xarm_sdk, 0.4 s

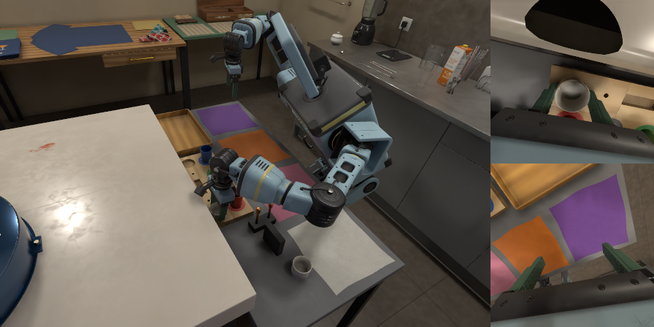R 419 -271 1007, 0 0 -100, 0 -100 0, 110. L 593 285 839, 10 3 -99, 23 -97 -1, 57. Base. Camera 726 918 1604, -25 -72 -65, -96 27 7
right.set_servo_cartesian([418.5, -270.7, 1007.3, 180.0, 0.0, 0.0])
right.set_gripper_position(850)
left.set_servo_cartesian([593.1, 285.0, 838.9, -179.7, -5.8, 13.1])
left.set_gripper_position(439)
base.move(0.0, 0.0, 0.0)

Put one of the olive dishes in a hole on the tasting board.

right.set_servo_cartesian([418.6, -270.7, 1007.3, 180.0, 0.0, 0.0])
left.set_servo_cartesian([593.1, 285.0, 838.8, -179.8, -5.7, 13.1])
left.set_gripper_position(539)
base.move(0.1, -0.1, 0.0)
